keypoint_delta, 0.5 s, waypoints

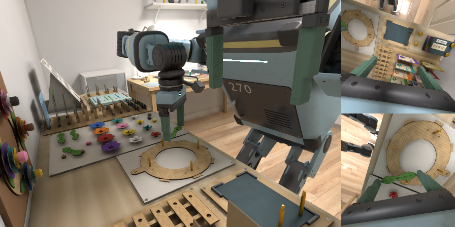R -5 243 560, 1 100 0, -38 1 -92, 99. L 98 58 258, 0 100 0, 55 0 -84, 110. Base. Camera 298, -2 33 94, 100 7 0

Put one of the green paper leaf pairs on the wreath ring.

R528501398544500463457500538 L500501500 B500500500
